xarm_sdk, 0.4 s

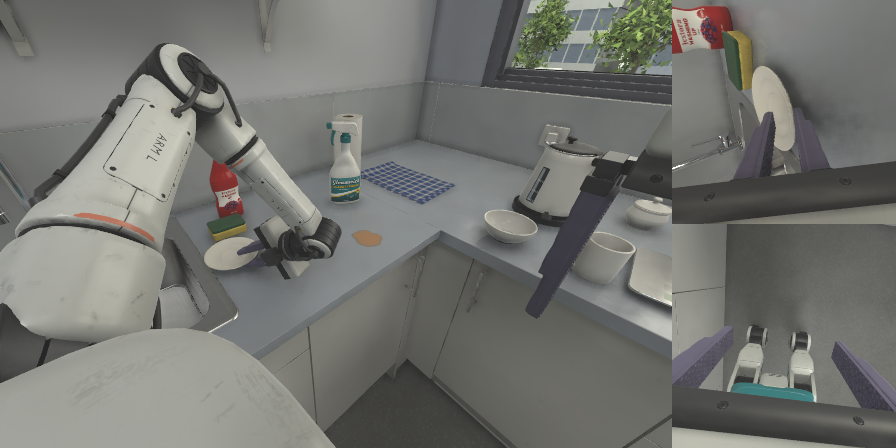R 373 7 271, 0 0 -100, 0 -100 0, 128. L 297 601 27, -29 80 -53, 18 -50 -85, 24. Camera 128 68 459, 54 64 -55, 76 -65 0
right.set_servo_cartesian([372.7, 7.1, 271.3, -179.9, 0.0, 0.0])
right.set_gripper_position(850)
left.set_servo_cartesian([296.8, 601.3, 26.8, -121.8, 0.0, 19.9])
left.set_gripper_position(159)

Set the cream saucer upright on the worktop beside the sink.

right.set_servo_cartesian([372.6, 7.2, 271.3, -180.0, 0.0, 0.0])
left.set_servo_cartesian([296.8, 601.5, 26.7, -121.8, 0.0, 19.8])
left.set_gripper_position(0)
